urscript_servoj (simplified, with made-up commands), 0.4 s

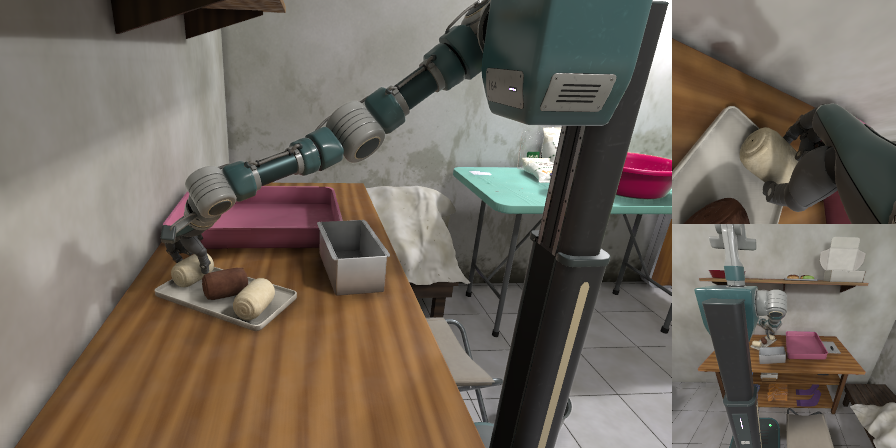R joints 51 -1 -51 36 -4 -75 66, 679 -94 41, -15 -24 -96, 85 -53 0, 31, tips 15 15 124, 15 78 125, 6 44 72, -10 40 64, -21 39 57. Torso joints 821. Base. Camera 474 762 476, -11 -92 -37, -99 10 3
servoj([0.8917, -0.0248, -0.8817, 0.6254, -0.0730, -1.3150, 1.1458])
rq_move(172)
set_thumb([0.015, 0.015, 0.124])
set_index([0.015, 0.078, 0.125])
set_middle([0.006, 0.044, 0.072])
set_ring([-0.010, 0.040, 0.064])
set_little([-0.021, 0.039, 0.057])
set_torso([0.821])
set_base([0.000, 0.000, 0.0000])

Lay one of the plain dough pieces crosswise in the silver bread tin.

servoj([0.8840, 0.0108, -0.8701, 0.7400, -0.0660, -1.3951, 1.1194])
rq_move(220)
set_thumb([0.015, 0.026, 0.123])
set_index([0.016, 0.067, 0.125])
set_middle([0.006, 0.044, 0.067])
set_ring([-0.010, 0.040, 0.060])
set_little([-0.021, 0.039, 0.055])
set_base([0.000, 0.000, 0.0001])
